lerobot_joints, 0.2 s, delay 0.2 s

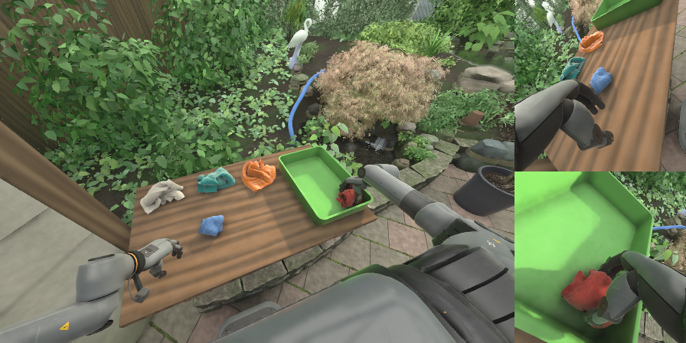R joints -1 61 -11 69 73 -48 -18, 436 -619 42, -24 0 -97, 97 0 -24, 69, tips 16 4 124, 27 89 125, 6 90 125, -16 90 121. L joints 44 88 -97 134 9 -28 61, 374 191 125, -6 6 -100, -76 64 9, 44, tips 17 -16 123, 26 -77 125, 6 -77 125, -15 -77 121. Torso joints 771. Base. Camera 125 -27 745, 64 -23 -73, -33 -94 0
{"right_j1.pos": -0.5, "right_j2.pos": 61.4, "right_j3.pos": -11.3, "right_j4.pos": 69.2, "right_j5.pos": 73.4, "right_j6.pos": -47.8, "right_j7.pos": -18.0, "right_grip.pos": 72, "right_thumb_x.pos": 16.4, "right_thumb_y.pos": 3.8, "right_thumb_z.pos": 124.0, "right_index_x.pos": 27.4, "right_index_y.pos": 89.4, "right_index_z.pos": 124.8, "right_middle_x.pos": 5.6, "right_middle_y.pos": 89.6, "right_middle_z.pos": 124.6, "right_ring_x.pos": -16.4, "right_ring_y.pos": 89.8, "right_ring_z.pos": 121.2, "left_j1.pos": 43.8, "left_j2.pos": 87.8, "left_j3.pos": -97.4, "left_j4.pos": 134.3, "left_j5.pos": 9.0, "left_j6.pos": -28.5, "left_j7.pos": 61.1, "left_grip.pos": 46, "left_thumb_x.pos": 17.1, "left_thumb_y.pos": -16.4, "left_thumb_z.pos": 123.5, "left_index_x.pos": 26.3, "left_index_y.pos": -77.0, "left_index_z.pos": 124.8, "left_middle_x.pos": 5.6, "left_middle_y.pos": -77.4, "left_middle_z.pos": 124.8, "left_ring_x.pos": -15.3, "left_ring_y.pos": -77.3, "left_ring_z.pos": 121.2, "t1.pos": 771.1, "forward.pos": 0.0, "left.pos": 0.0, "turn_left.pos": 0.0}

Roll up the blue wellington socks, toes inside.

{"right_j1.pos": -3.8, "right_j2.pos": 64.8, "right_j3.pos": -8.5, "right_j4.pos": 74.8, "right_j5.pos": 74.2, "right_j6.pos": -50.0, "right_j7.pos": -15.0, "right_grip.pos": 81, "right_thumb_x.pos": 16.4, "right_thumb_y.pos": -0.2, "right_thumb_z.pos": 124.0, "right_index_x.pos": 27.7, "right_index_y.pos": 94.0, "right_index_z.pos": 124.8, "right_middle_x.pos": 5.6, "right_middle_y.pos": 94.6, "right_middle_z.pos": 124.6, "right_ring_x.pos": -17.2, "right_ring_y.pos": 93.2, "right_ring_z.pos": 121.1, "left_j1.pos": 43.8, "left_j2.pos": 87.8, "left_j3.pos": -97.4, "left_j4.pos": 134.3, "left_j5.pos": 9.0, "left_j6.pos": -28.5, "left_j7.pos": 61.1, "left_grip.pos": 46, "left_thumb_x.pos": 16.9, "left_thumb_y.pos": -16.2, "left_thumb_z.pos": 123.4, "left_index_x.pos": 26.1, "left_index_y.pos": -76.3, "left_index_z.pos": 124.8, "left_middle_x.pos": 5.6, "left_middle_y.pos": -77.0, "left_middle_z.pos": 124.8, "left_ring_x.pos": -15.2, "left_ring_y.pos": -77.2, "left_ring_z.pos": 121.2, "t1.pos": 771.1, "forward.pos": 0.0, "left.pos": 0.0, "turn_left.pos": 0.0}
